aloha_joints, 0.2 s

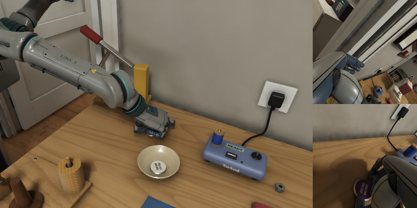R joints 120 -17 -18 51 -139 52 134, 734 -50 749, -8 17 -98, 95 31 -2, 26, tips 16 17 107, 16 79 105, 6 36 87, -8 31 78, -18 32 70. L joints 163 67 86 141 51 101 -46, 380 106 1106, 76 -63 -16, -62 -78 14, 93, tips 15 10 122, 21 -103 119, 4 -105 123, -13 -106 119, -28 -102 98. Torso joints 542. Camera 846 -583 1236, -16 80 -57, 97 23 5
[2.836, 1.165, 1.497, 2.466, 0.887, 1.763, -0.805, 1.00, 0.015, 0.010, 0.122, 0.021, -0.103, 0.119, 0.004, -0.105, 0.123, -0.013, -0.106, 0.119, -0.028, -0.102, 0.098, 2.100, -0.304, -0.310, 0.885, -2.429, 0.911, 2.336, 0.28, 0.016, 0.017, 0.107, 0.016, 0.079, 0.105, 0.006, 0.036, 0.087, -0.008, 0.031, 0.078, -0.018, 0.032, 0.070, 0.542]

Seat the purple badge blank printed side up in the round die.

[2.836, 1.165, 1.496, 2.466, 0.886, 1.763, -0.805, 1.00, 0.015, 0.010, 0.122, 0.021, -0.103, 0.119, 0.004, -0.105, 0.123, -0.013, -0.106, 0.119, -0.028, -0.102, 0.098, 2.098, -0.304, -0.309, 0.886, -2.427, 0.908, 2.335, 0.28, 0.016, 0.016, 0.106, 0.016, 0.079, 0.105, 0.006, 0.036, 0.087, -0.008, 0.031, 0.078, -0.018, 0.032, 0.070, 0.542]
